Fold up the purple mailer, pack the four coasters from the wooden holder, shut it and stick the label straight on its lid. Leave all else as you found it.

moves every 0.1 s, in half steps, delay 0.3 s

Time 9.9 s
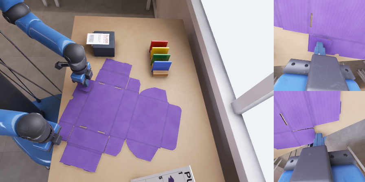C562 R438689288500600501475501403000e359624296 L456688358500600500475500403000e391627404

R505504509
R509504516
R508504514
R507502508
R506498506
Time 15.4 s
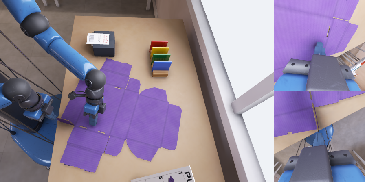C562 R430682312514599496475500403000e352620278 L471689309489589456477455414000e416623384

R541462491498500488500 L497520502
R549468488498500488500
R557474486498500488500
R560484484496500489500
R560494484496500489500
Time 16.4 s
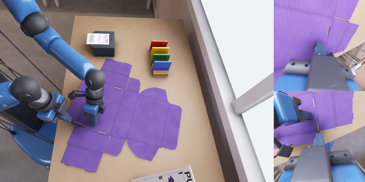C562 R452671307530595493476500403000e359623286 L472689309490589456477455414000e417623384

R529460463503500514500
R553500440504500516500 L499514505504500500500
R567526432504500516500 L512490516512500498500
R570534432503500514500 L531466533521500497500
R568542438503500514500 L557468548522500494500
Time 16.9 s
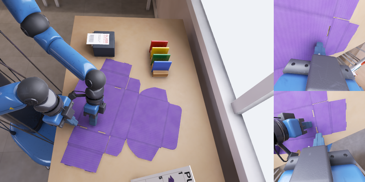C562 R462665298523597494476500403000e371626292 L472689309490590457477456413000e416623384

R566548442503500514500 L573488564524500493500
R564550443502500515500 L578500573525500495500
R565552444501502513500 L580500572524500493500
R564556454502502512500 L582500571524500493500
R556558465502500512500 L582502571526498492500
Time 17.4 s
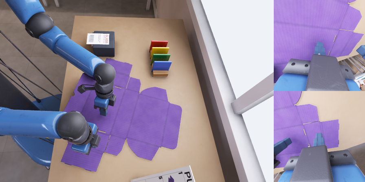C562 R481677281508600498476500403000e397626292 L487684324494597476476475406000e424621382

R533546481 L576512565524498493500
R511530496 L566524555522500494500
R499514503 L538526531
L510524510505500497500
hold
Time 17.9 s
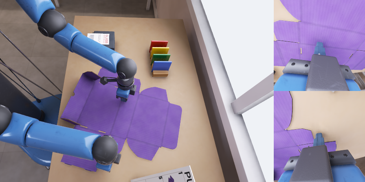C562 R492690273499600500475500403000e414621288 L508687341499600498475498403000e438614379

L499508498
R499506503501500502500
hold
hold
R504504516
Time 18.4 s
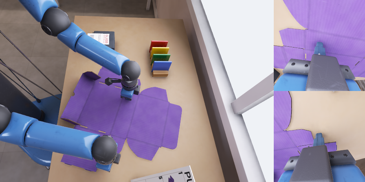C562 R492690273500600499475499403000e414621288 L509689343500600500475500403000e440612378

R510504526
R510504522
hold
R503498505
R502492503
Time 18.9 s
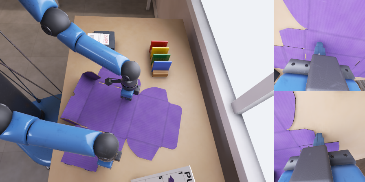C562 R493690276500600499475499403000e415621288 L509689343501600500475501403000e440612378

R501484506
R502478508
R503476510
R505474513
R505470518
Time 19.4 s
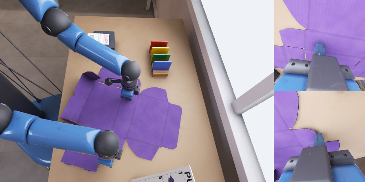C562 R493688276500600499475499403000e415621289 L509689343500600501475501403000e440612378

R507468521
R508472526
R510474529
R510478533
R512484537
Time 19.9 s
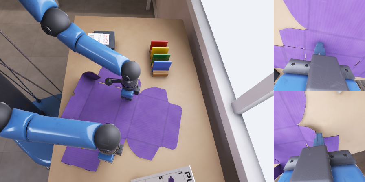C562 R494679280499600499475499403000e415621290 L509689343501600501476501403000e440612378

R512500541
R513518543
R514520549
R517518557
R516522556
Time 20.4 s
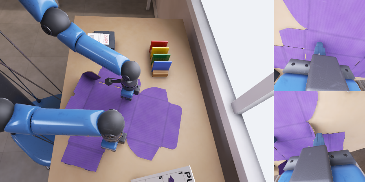C562 R496676288499600499475499403000e417620292 L509689343501600500476500403000e440612378

R514528549 L500504504
R510536538 L507486524
R509542527 L513468548
R504540516 L518474568
R501532509 L521490585
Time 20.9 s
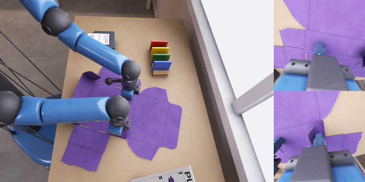C562 R500683303499600499475499403000e421618297 L510688345500600500475500403000e439613379

R499518503 L524498590
L527504588
L525514580
L522522566
L513526539500500500500
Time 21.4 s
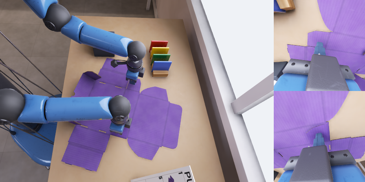C562 R501688305500600500475500403000e423617298 L515685367501600500475500403000e439615389

L507524512
L503514501
hold
hold
L504502500
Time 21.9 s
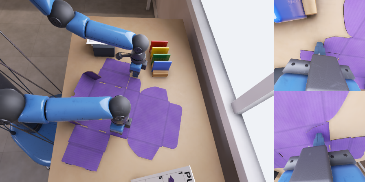C562 R501688305500600500475500403000e423618298 L518690377500600500475500403000e441615392

hold
L503502498
L499502491
L500500484
hold
hold
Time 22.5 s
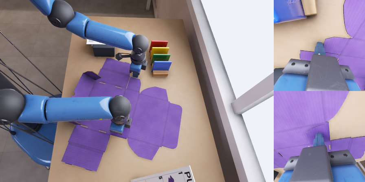C562 R501688305500600500475500403000e423618298 L518690376501600500475500403000e441615392

L503496494
L502490492
L502484492
L501480490
L499476487
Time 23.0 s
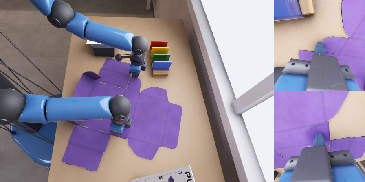C562 R501688305500600499475499403000e423618298 L517689375501600500476501403000e441615391

L500474484
L498474480
L499474478
L497474474
L496476470
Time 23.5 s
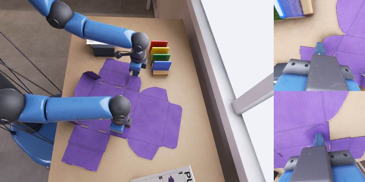C562 R501688305500600499475499403000e423618298 L517682374501600501476501403000e439615391

L495480466
L494486465
L493502460
L491518457
L489524449
